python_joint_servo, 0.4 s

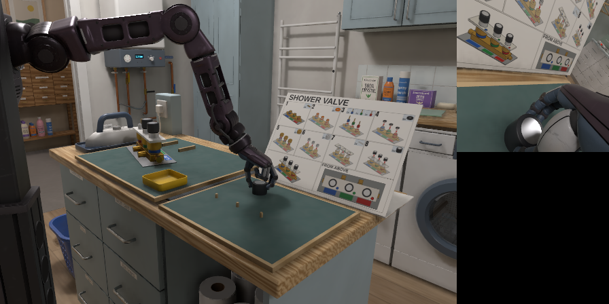R joints 24 107 -115 87 -148 21 -16, -9 -668 30, 0 0 -100, -43 -90 0, 35, tips 13 16 104, 20 64 105, 5 64 105, -8 34 53, -17 33 47. Torso joints 713. Base. Camera -848 -341 372, 93 -26 -27, -27 -96 0
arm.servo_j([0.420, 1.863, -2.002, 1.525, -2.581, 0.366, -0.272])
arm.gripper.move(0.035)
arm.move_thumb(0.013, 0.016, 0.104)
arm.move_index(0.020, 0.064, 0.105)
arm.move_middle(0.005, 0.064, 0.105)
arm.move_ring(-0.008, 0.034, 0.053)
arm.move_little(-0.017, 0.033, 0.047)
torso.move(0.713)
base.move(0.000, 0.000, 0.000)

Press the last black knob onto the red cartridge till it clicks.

arm.servo_j([0.406, 1.878, -1.985, 1.536, -2.569, 0.364, -0.288])
arm.gripper.move(0.020)
arm.move_thumb(0.014, 0.033, 0.100)
arm.move_index(0.019, 0.053, 0.103)
arm.move_middle(0.005, 0.055, 0.103)
arm.move_ring(-0.008, 0.034, 0.049)
arm.move_little(-0.017, 0.033, 0.045)
